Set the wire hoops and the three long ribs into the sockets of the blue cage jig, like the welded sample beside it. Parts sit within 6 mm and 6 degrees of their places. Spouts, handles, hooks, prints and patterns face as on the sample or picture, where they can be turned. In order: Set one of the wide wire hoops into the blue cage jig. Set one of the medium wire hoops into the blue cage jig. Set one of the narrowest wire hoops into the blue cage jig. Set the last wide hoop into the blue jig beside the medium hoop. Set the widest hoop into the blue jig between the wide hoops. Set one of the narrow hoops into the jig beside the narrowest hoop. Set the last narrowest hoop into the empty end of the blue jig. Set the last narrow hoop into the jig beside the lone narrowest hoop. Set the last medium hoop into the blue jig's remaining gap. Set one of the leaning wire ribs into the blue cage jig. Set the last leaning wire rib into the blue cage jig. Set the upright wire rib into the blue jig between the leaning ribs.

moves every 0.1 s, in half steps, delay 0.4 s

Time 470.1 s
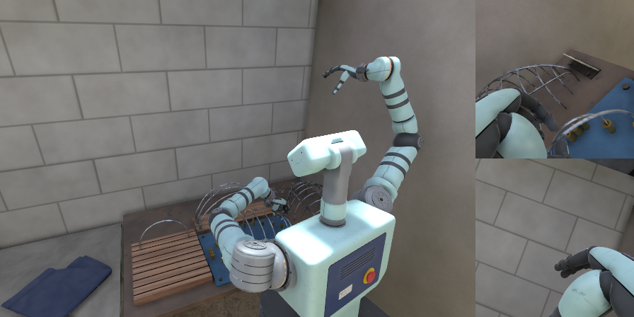C524 R590536513437570534482445581080t513490603i518589604m503590605e656583473 L550685499511599492407508464007t514475591i515448592m505464557e484643435

L414454485497468503500e423460467
L402464484498466501500e424470460
L399476483498466501500
L398482484496464502500
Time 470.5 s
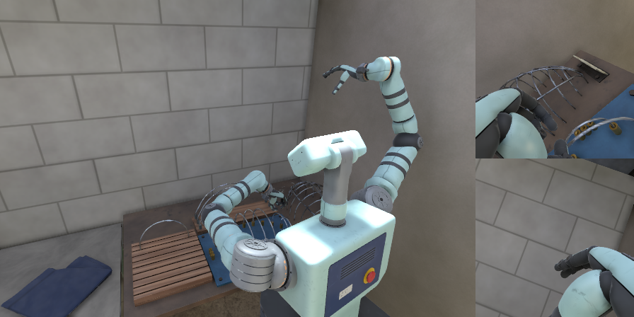C524 R590536513437570534482445581080t513490603i518589604m503590605e656583473 L545674499511599494411507456007t514474590i515447592m505464562e478638434

L398486485496464502500
L400490485496466502500
L399492483496466502500
L398494484496466502500
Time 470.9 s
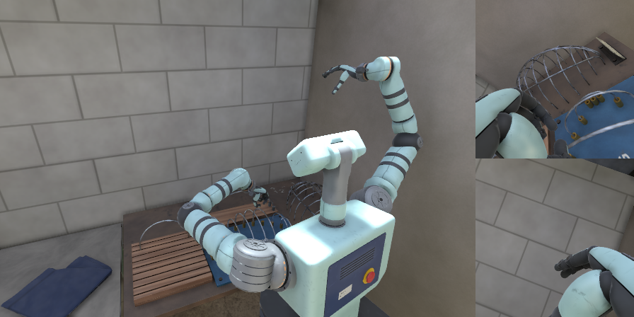C524 R590535513437570534482445581080t513490603i518589604m503590605e656583473 L520667495511599495428505431007t514474590i515447592m505464562e457629421

L398496484496466502500
L398496484496466502500
L398496484496466502500
L398498484496466502500
